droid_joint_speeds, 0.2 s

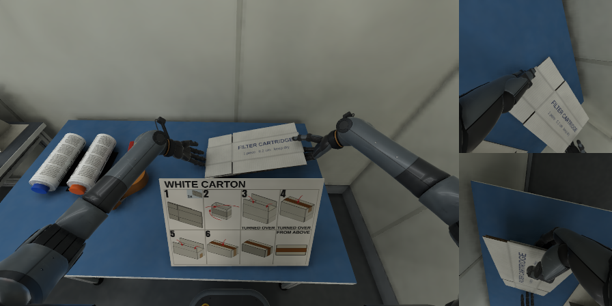R joints 31 57 -38 81 96 -55 127, 651 -263 900, 46 86 -23, -11 -20 -97, 34, tips 17 30 124, 26 77 125, 6 82 125, -16 87 121. L joints 24 32 -26 83 80 -56 101, 632 88 892, 15 -99 -4, -31 -9 95, 28, tips 58 -103 74, 33 -143 96, 6 -152 102, -22 -144 97. Torso joints 720. Base. Head 0 50. Camera 125 0 1470, 64 0 -77, 0 -100 0

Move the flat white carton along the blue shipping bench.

[0.08, 0.03, -0.15, 0.09, -0.25, -0.01, 0.34, 0.68, 0.000, 0.005, 0.000, 0.000, 0.000, 0.000, 0.000, 0.000, 0.000, 0.000, 0.000, 0.000, 0.00, 0.00, 0.00, 0.00, 0.00, 0.00, 0.00, 0.70, 0.000, 0.000, 0.000, 0.000, 0.000, 0.000, 0.000, 0.000, 0.000, 0.000, 0.000, 0.000, 0.000, 0.000, 0.000, 0.00, 0.00, 0.00]
